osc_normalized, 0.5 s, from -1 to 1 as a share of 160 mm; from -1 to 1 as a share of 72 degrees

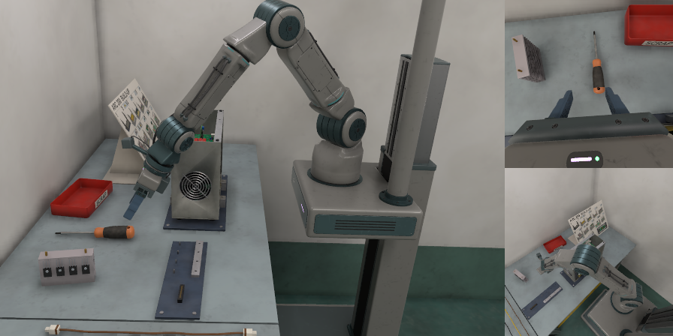R 616 223 103, 49 0 -87, 0 -100 0, 62. Base. Camera 388 1250 639, -6 -92 -38, -100 4 6

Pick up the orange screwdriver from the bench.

[0.152, -0.136, -0.165, 0.000, -0.082, 0.001, 0.00, 0.000, 0.000, 0.000]
